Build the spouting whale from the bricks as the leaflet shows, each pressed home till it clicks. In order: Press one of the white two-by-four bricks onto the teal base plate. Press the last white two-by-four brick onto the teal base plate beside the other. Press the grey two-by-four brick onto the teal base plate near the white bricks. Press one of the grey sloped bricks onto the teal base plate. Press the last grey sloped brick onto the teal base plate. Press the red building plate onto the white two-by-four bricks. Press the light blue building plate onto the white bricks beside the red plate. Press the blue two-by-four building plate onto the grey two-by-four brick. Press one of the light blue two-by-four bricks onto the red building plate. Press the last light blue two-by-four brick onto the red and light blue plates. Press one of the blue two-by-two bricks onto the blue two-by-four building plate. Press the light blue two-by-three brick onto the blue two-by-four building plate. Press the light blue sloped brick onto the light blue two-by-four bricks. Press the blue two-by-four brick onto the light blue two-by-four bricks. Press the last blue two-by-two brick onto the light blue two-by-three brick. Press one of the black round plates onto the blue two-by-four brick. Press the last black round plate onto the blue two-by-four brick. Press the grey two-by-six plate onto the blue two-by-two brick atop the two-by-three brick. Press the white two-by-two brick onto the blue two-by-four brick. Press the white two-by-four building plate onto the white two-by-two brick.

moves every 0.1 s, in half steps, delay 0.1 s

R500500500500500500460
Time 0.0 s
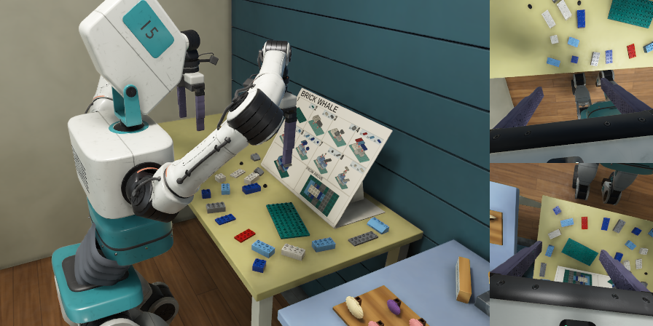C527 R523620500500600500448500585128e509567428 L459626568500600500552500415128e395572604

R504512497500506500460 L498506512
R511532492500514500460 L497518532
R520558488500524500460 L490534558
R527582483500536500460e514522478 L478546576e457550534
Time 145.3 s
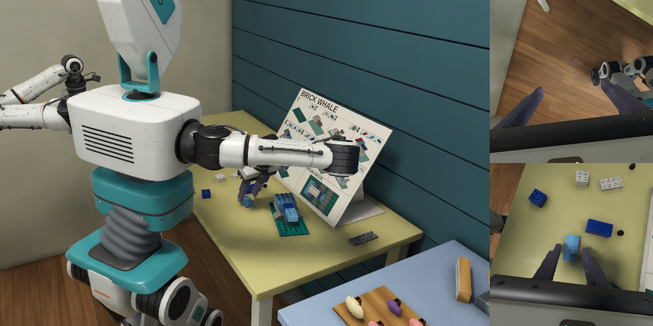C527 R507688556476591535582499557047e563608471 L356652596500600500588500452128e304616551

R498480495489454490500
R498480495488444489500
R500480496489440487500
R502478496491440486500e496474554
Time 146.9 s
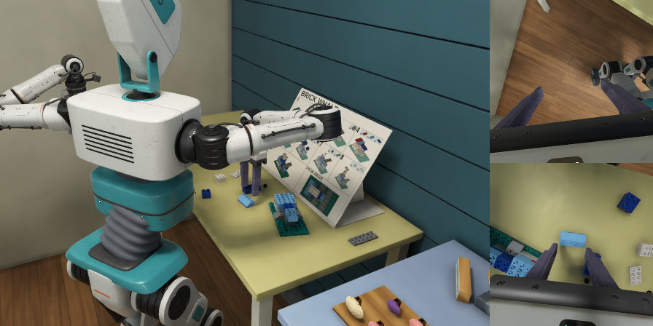C527 R510685559500600500448500585062e558600504 L356652596500600500588500452128e304616551

hold
R500502500
R495512497500500500500
R488522493
R486530493
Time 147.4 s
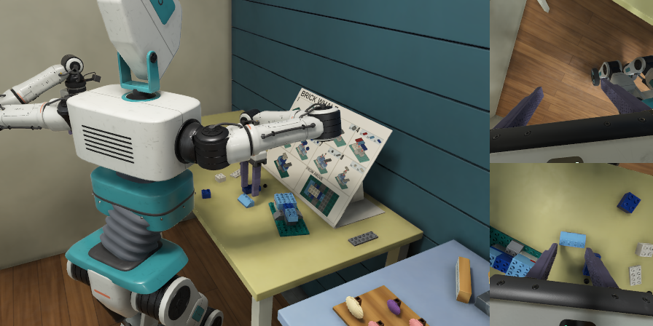C527 R509687559500600500448500585062e558601505 L356652596500600500588500452128e304616551

R490532497
R494524499
hold
hold
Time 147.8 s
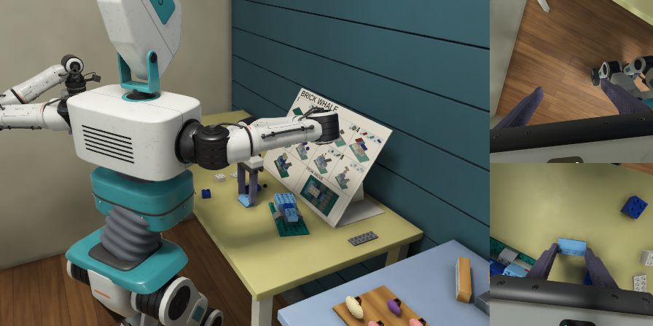C527 R507693558500600500448500585062e557603506 L356652596500600500588500452128e304616551

R500500500500500500460
R500502500500500500460
R500502500500500500460
R501502498500500500490
R501502498500500500490
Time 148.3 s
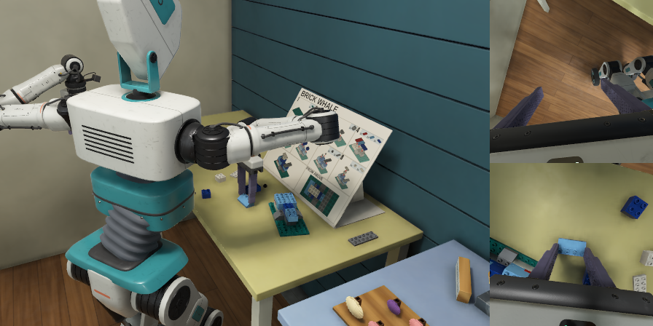C527 R507693558500600500448500585056e557603506 L356652596500600500588500452128e304616551

R500502500500500500490
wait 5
R503488499500510500500
R503474499500522500500
R507462499500540500500
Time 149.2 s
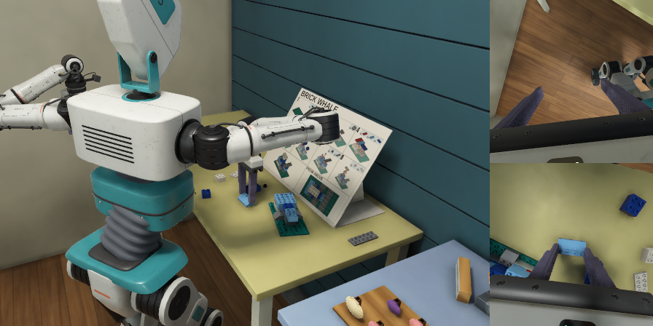C527 R507690558500600500455500589056e557602505 L356652596500600500588500452128e304616551

R513458498500556500500
R522460493500562500500
R530464491500564500500
R538470488499566502500
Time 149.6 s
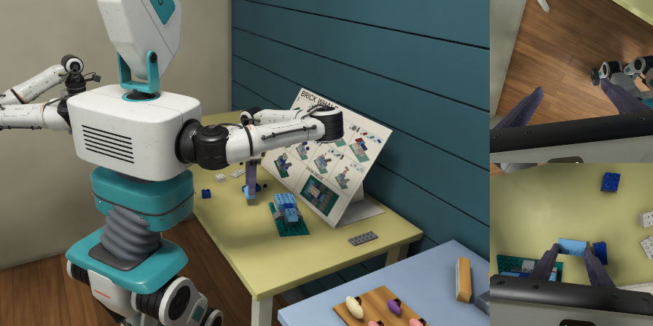C527 R512681556500600500499500600056e559599500 L356652596500600500588500452128e304616551

R541474490500566500500e508486463
R544480489498566499500e507486465
R545484487498566499500
R546488486500566500500
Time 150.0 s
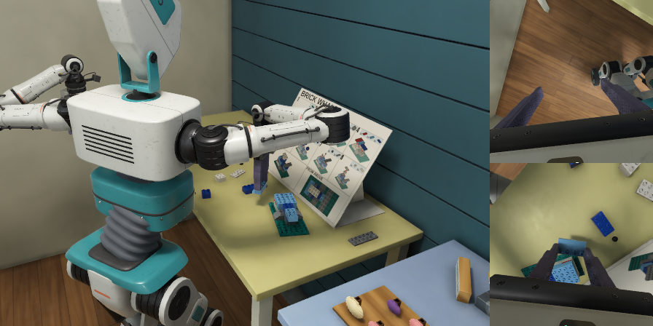C527 R521676554500600500548500588056e561597491 L356652596500600500588500452128e304616551

R548490487500566500500
R548494487500566500500
R548496487501566498500
R548500487499564497500
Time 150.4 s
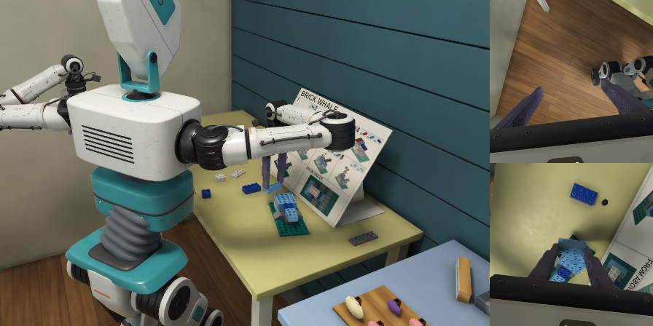C527 R532675551500600500585500553056e562598483 L356652596500600500588500452128e304616551

R545502487498560499500e501498476
R534508491500550500500
R521510495501536498500
R509508496500518500500
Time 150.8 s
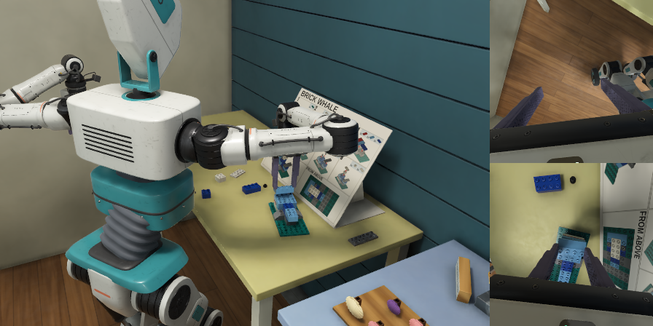C527 R540676549500600500598500517056e563599478 L356652596500600500588500452128e304615551

R503502499
hold
hold
R497506501
R497512501501502498500
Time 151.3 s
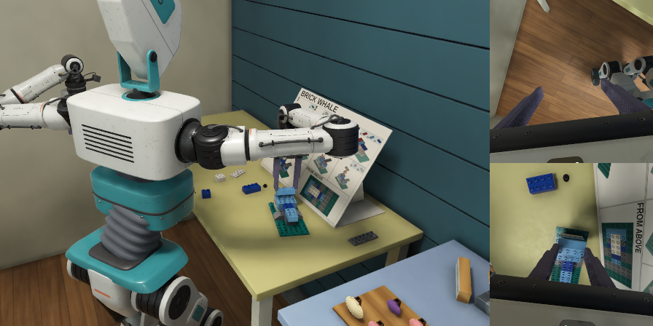C527 R540677549500600500599500515056e563599478 L356652596500600500588500452128e304615551

R498512499
R498510499500500500500
R499506497500494500500
R497504496500492500500
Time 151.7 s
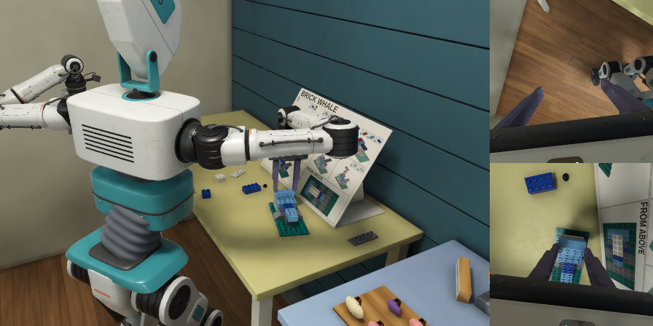C527 R539679549500600500599500515056e563599478 L356652596500600500588500452128e304615551

R502504496500504500500
R506504497500514500500
R506504501498502499500
R502504505498488499500
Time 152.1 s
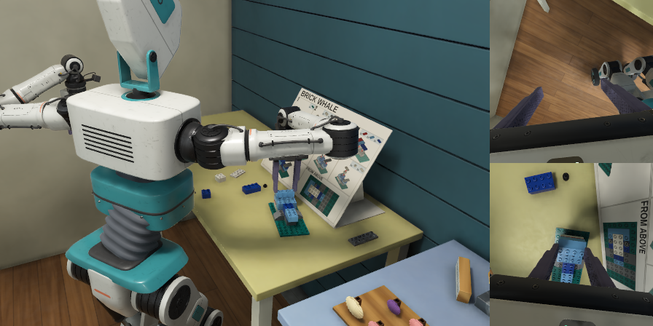C527 R540679549500600501599500512056e563600478 L356652596500600500588500452128e304615551

R497504505500498500500
R495504502500512500500
R496506498500506500500
R502508496500496500500
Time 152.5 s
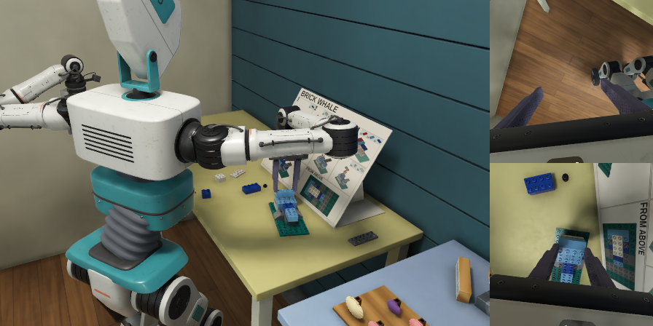C527 R539679549500600500599500512056e563600479 L356652596500600500588500452128e304615551

R502518496498496499500
R502528496496498500500
R502536496494498499500
R502542496
